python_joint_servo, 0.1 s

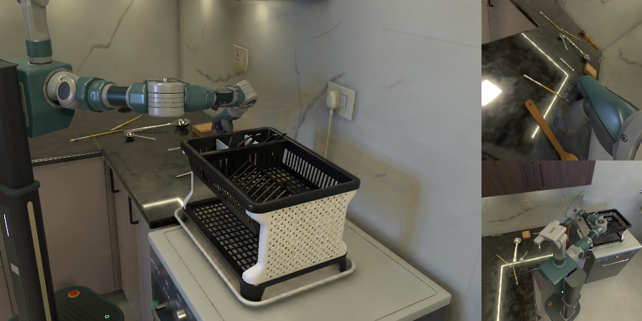R joints -21 99 12 84 136 -75 -83, 433 -448 160, -1 0 -100, 32 95 0, 9, tips 18 30 106, 18 64 108, 6 44 74, -10 40 66, -21 39 60. Torso joints 716. Base. Camera -766 -1356 761, 75 52 -41, 58 -81 4
arm.servo_j([-0.369, 1.723, 0.207, 1.460, 2.373, -1.306, -1.457])
arm.gripper.move(0.009)
arm.move_thumb(0.018, 0.030, 0.106)
arm.move_index(0.018, 0.064, 0.108)
arm.move_middle(0.006, 0.044, 0.074)
arm.move_ring(-0.010, 0.040, 0.066)
arm.move_little(-0.021, 0.039, 0.060)
torso.move(0.716)
base.move(0.000, 0.000, 0.000)

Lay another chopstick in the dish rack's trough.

arm.servo_j([-0.569, 1.765, 0.246, 1.546, 2.436, -1.117, -1.524])
arm.move_index(0.017, 0.063, 0.108)
arm.move_ring(-0.010, 0.040, 0.065)
arm.move_little(-0.022, 0.040, 0.059)
